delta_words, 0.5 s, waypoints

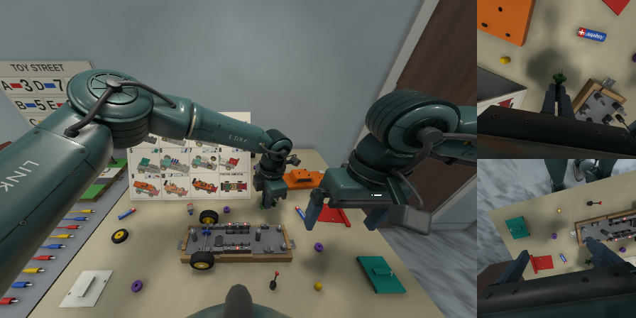R 198 280 183, 0 100 1, -100 0 0, 110. L 87 396 327, 1 100 0, 26 0 -97, 7. Base. Head 0 35. Camera 442, 0 57 82, 100 0 0

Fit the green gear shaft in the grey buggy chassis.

R right 0 L left 79 up 44 near 58 tipaway 1 ccw 39 tipleft 4 close 7 B500500500 E501500
